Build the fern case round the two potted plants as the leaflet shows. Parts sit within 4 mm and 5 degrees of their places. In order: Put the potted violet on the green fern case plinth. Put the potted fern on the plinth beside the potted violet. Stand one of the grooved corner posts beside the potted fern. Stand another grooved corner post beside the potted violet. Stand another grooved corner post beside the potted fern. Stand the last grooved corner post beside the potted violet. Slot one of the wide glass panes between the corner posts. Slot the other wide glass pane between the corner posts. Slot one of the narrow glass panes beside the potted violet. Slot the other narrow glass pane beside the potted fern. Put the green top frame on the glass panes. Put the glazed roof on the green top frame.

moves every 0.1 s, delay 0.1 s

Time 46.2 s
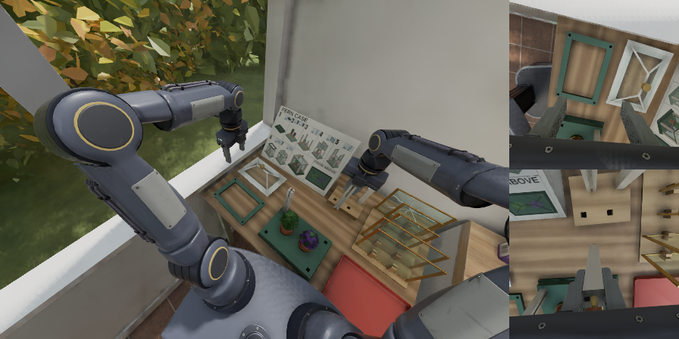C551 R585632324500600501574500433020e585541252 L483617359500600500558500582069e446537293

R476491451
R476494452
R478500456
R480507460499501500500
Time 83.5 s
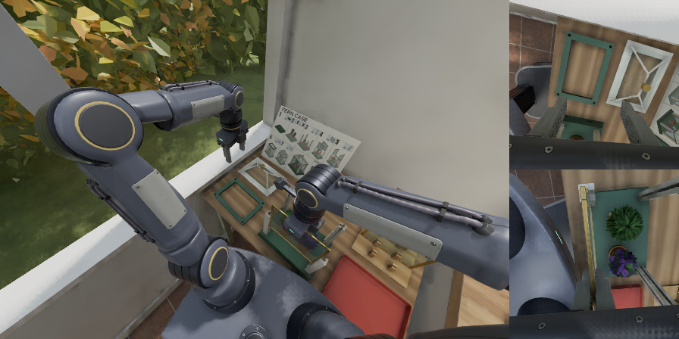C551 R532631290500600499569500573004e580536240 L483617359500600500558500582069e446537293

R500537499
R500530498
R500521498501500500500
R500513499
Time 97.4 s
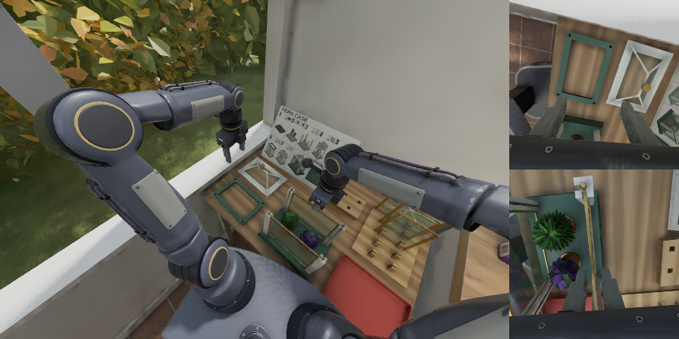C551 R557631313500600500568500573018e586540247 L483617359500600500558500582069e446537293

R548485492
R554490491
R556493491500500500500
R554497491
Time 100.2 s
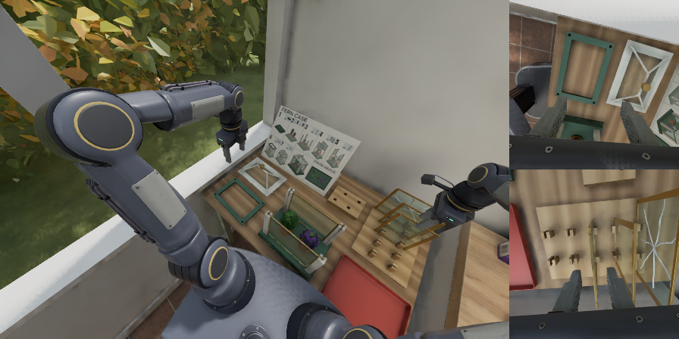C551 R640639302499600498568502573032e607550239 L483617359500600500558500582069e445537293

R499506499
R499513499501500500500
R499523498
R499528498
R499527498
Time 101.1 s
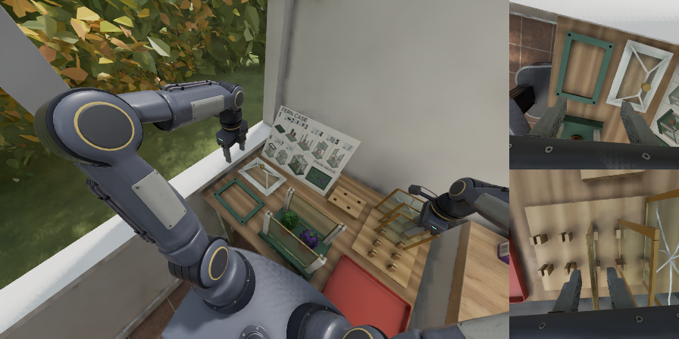C551 R640652302499600499568502573032e610553242 L483617359500600500558500582069e445537293

R500499499500500500468
hold
hold
R499499499
hold
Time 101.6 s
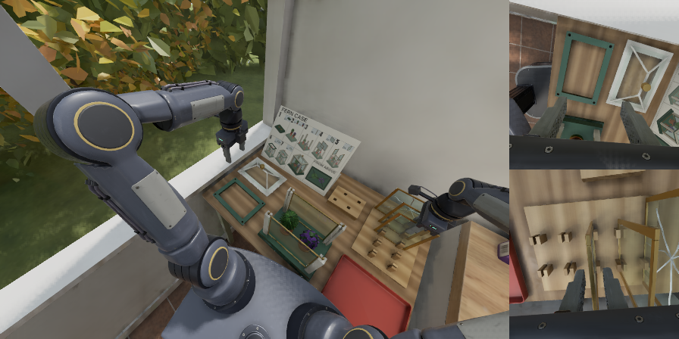C551 R640652302499600499568502573008e610553242 L483617359500600500558500582069e445537293

hold
hold
R499494499
R499488499
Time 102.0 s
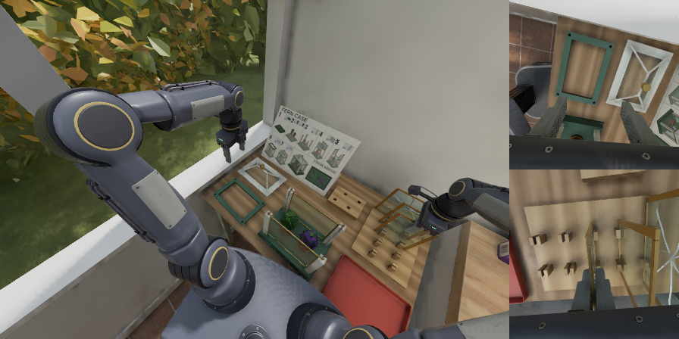C551 R640651301499600499568502573004e610553242 L483617359500600500558500582069e445537293

R500480500
R500474500
R500476500
R499483499
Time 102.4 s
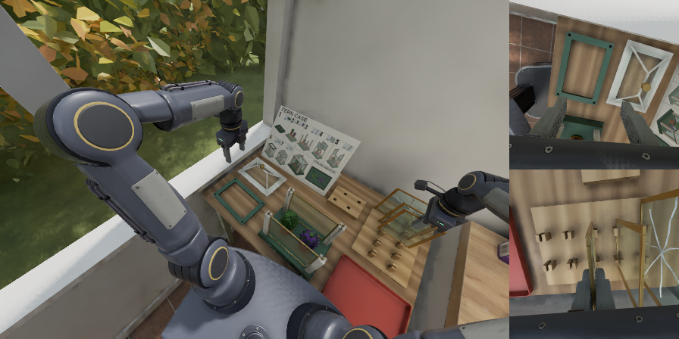C551 R640642302499600499568502573004e607550240 L483617359500600500558500582069e445537293

R500492499
hold
hold
R499499499
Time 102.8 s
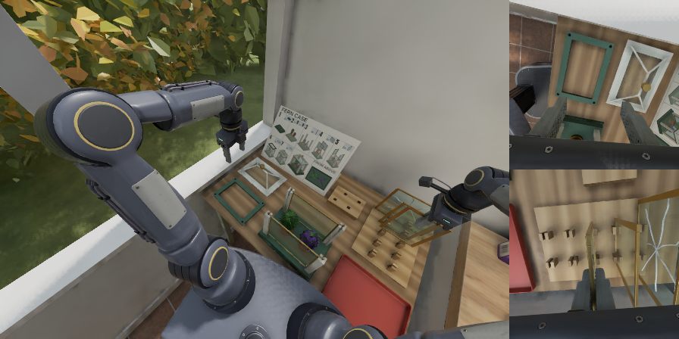C551 R640641302499600499568502573004e607550239 L483617359500600500558500582069e445537293

R498498499500501499500
R495494498500503499500
R490489497501506500500
R481480495501512500500
R473474494500516500500
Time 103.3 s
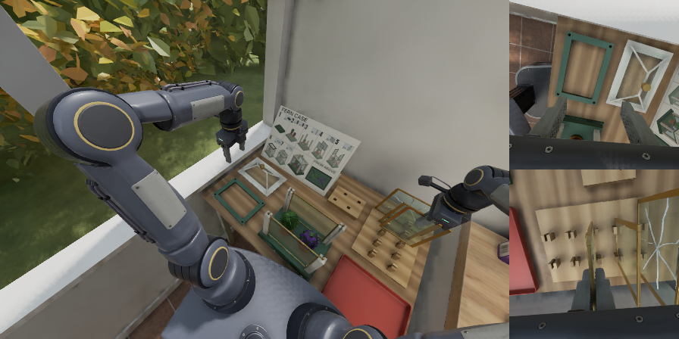C551 R637639301499600500573501569004e604547237 L483617359500600500558500582069e445537293

R468471493500519500500
R467471493500519500500
R468471492500519500500
R467471493500520501500
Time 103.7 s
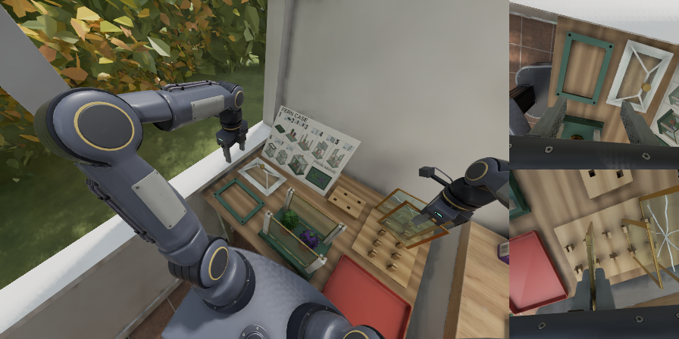C551 R625627299500600500588500547004e595541230 L483617359500600500558500582069e445537293

R466472492500520501500
R466472492500519500500
R465472492500519500500
R465473492500520500500
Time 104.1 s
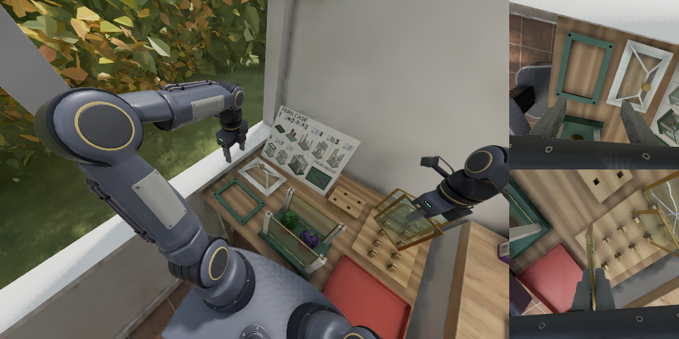C551 R609614295500600500598500517004e588537222 L483617359500600500558500582069e446537293

R466475492500519500500
R465475492500519500500
R465476492500519501500
R464476492500519501500
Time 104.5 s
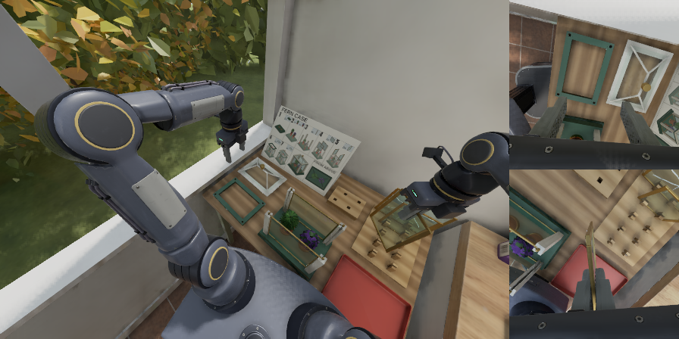C551 R597605293500600501600500493004e584536215 L483617359500600500558500582069e446537293

R463477491500520500500
R463478491500520500500
R462480491500520500500
R461483491500519500500
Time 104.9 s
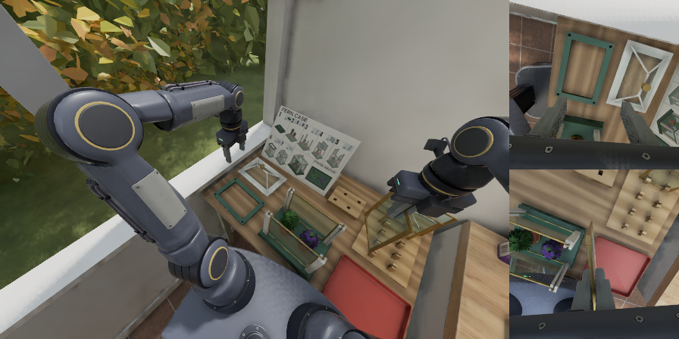C551 R581596290500600501594500465004e582535210 L483617359500600500558500582069e446537293

R460488491500519500500
R461494491500519501500
R467506492500517501500
R475516494500515500500
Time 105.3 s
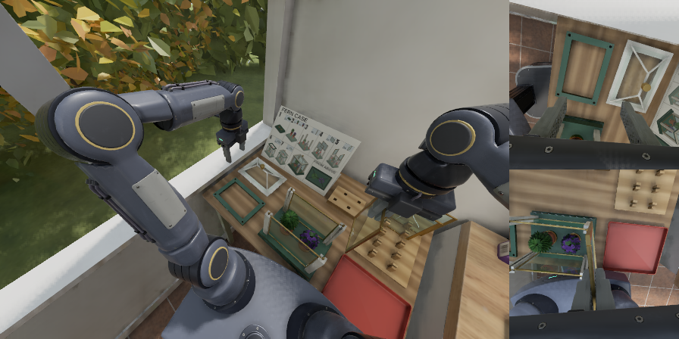C551 R565593286500600501581500441004e582535210 L483617359500600500558500582069e446537294

R486519496500510500500
R494516498500506500500
R499509498
hold
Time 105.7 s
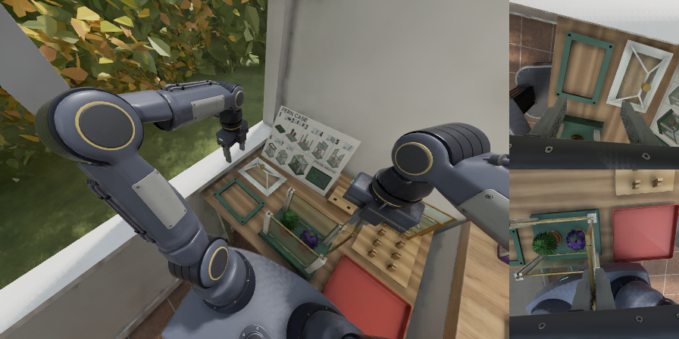C551 R560600285501600500573500431004e582535210 L483617359500600500558500582069e446537293

hold
hold
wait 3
R501499498
hold
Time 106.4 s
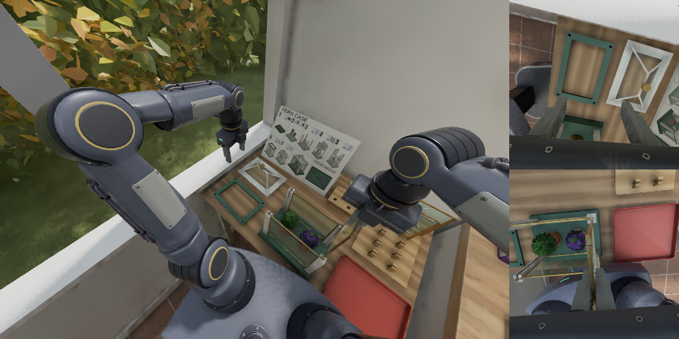C551 R561600285501600500573500432004e582535210 L483617359500600500558500582069e446537293

hold
hold
R499503500
R499506500499500501500
R500508500
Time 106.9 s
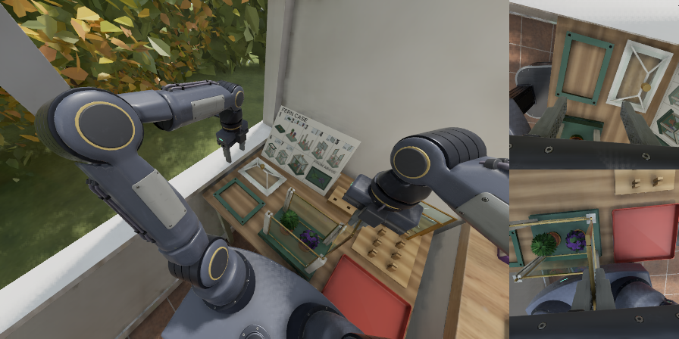C551 R561601285501600500573500432004e582535211 L483617359500600500558500582069e446537294

R500508499
R500508498
R500507498
R500504499
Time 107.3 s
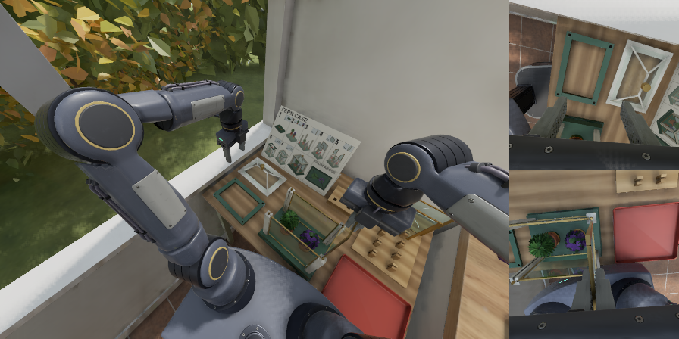C551 R561605285500600499573500432004e582535211 L483617359500600500558500582069e446537293

hold
hold
hold
R499504499
R499510499
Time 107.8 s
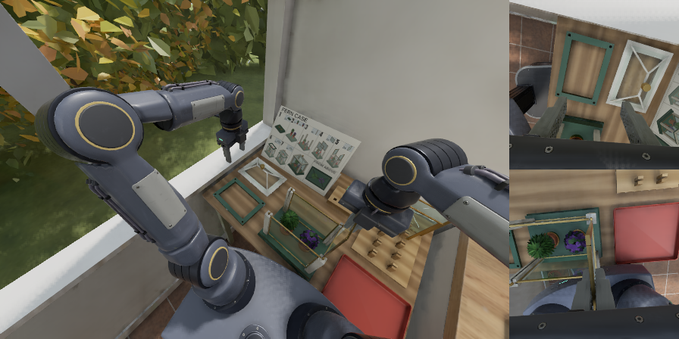C551 R561606286500600499573500432004e582535212 L483617359500600500558500582069e446537293

R500521498
R500529498
R500537498
R500540499501500500500
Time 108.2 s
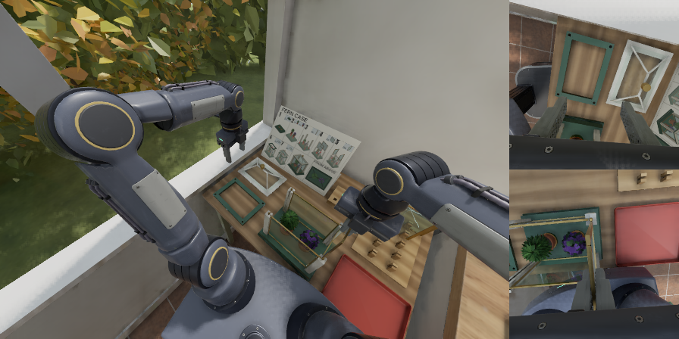C551 R561615285500600499573500432004e583535215 L483617359500600500558500582069e446537293

R500541498
R500539498
R499539498
R499537499
